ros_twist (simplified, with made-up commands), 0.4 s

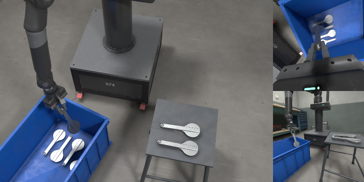R 568 -149 367, 9 21 -97, 94 -35 1, 20. Camera 1354 393 1787, -56 -12 -82, -21 98 0

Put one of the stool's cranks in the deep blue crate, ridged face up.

twist: {linear: {x: -0.014, y: -0.070, z: -0.235}, angular: {x: -0.01, y: -0.01, z: -0.19}}
gripper: {position: 0.011}
